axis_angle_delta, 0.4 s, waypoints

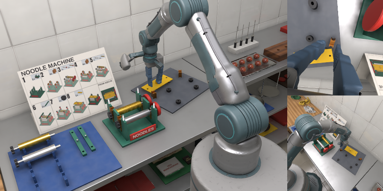R 622 -173 98, -1 0 -100, 38 92 0, 27. Base. Camera -325 705 928, 62 -54 -57, -68 -73 -5

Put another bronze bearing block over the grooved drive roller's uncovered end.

position: 0.1 -0.3 -6.1; rotation: -0.32 -0.83 -0.46 1.1
base: 0.0 0.0 0.0
